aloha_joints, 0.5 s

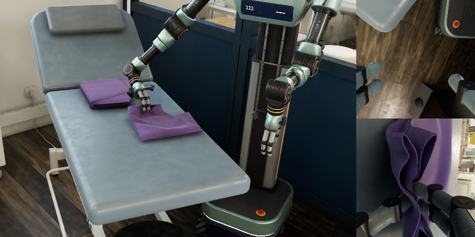R joints 3 37 25 116 -78 -135, 350 -449 41, 50 70 -51, 30 41 86, 0, tips 0 -11 142, 12 4 147, -12 6 147. L joints 22 -4 72 -3 -103 1, 504 207 126, -14 0 -99, -99 0 14, 80, tips 0 49 145, 12 -48 147, -12 -48 147. Torso joints 809. Base. Camera 1962 578 913, -80 -42 -43, -49 87 5
[0.386, -0.065, 1.264, -0.052, -1.792, 0.020, 0.63, 0.000, 0.049, 0.145, 0.012, -0.048, 0.147, -0.012, -0.048, 0.147, 0.049, 0.648, 0.439, 2.026, -1.362, -2.352, 0.00, 0.000, -0.011, 0.142, 0.012, 0.004, 0.147, -0.012, 0.006, 0.147, 0.809, 0.000, 0.000, 0.000]

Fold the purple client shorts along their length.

[0.386, -0.065, 1.264, -0.052, -1.792, 0.020, 0.64, 0.000, 0.049, 0.145, 0.012, -0.048, 0.147, -0.012, -0.048, 0.147, -0.116, 0.689, 0.723, 2.039, -1.218, -2.198, 0.45, 0.000, -0.037, 0.146, 0.012, 0.036, 0.147, -0.012, 0.036, 0.147, 0.809, 0.000, 0.000, 0.000]
